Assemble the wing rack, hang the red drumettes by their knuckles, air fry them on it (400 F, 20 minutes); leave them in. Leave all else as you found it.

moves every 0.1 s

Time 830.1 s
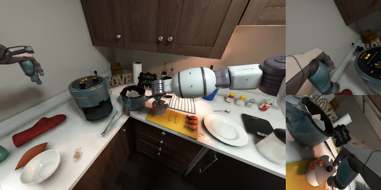C536 R536627395539592509484497599024t521527653i522587655m509555589e618533317 L363557365488597521550524417049t522477653i530407654m506407654e332508227 E500536

R567514487501524510500i500499500e544515469
R567514487501525510500m500500502e542514467
R567514487501525510500e540513465
R566514486501524510500e538513464
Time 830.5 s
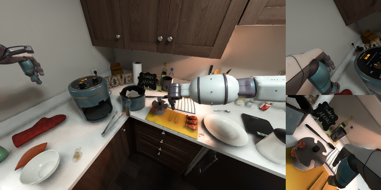C536 R562632389526597500518495598020t522529653i522586655m509554592e635539303 L363556365488597521550524417049t522477653i530407654m506407654e332508227 E500536

R565514487500523509500e535512464
R559513488500521508500e529510467
R550510490501519507500e523507471
R537507492501514506500e516505478
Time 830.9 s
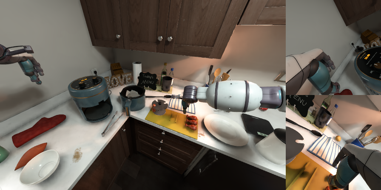C536 R585637384513599495547498588020t522529653i522586655m509554592e647543289 L363556365488597521550525417049t522477653i530407654m506407654e331508227 E500536

R526507494500510504500
R513504497
R505501500500502500500
hold
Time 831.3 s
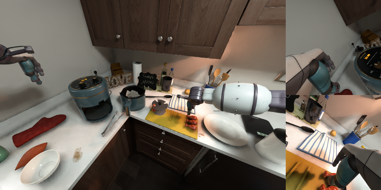C536 R593639382508599494555500584020t522529653i522586655m509554592e650545285 L363556365487597521550524417049t522477653i530407654m506407654e332508227 E500536

hold
hold
R499504500498498496500
R497508501496497492500
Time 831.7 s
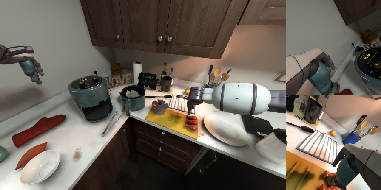C536 R593639382510599494554500584020t522529653i522586655m509554592e650545285 L363556365487597521550524417049t522477653i530407654m506407654e332508227 E500536

R495513503493495488500
R494515505492494487500
R495515504493494487500
R496514502494495489500e481499522
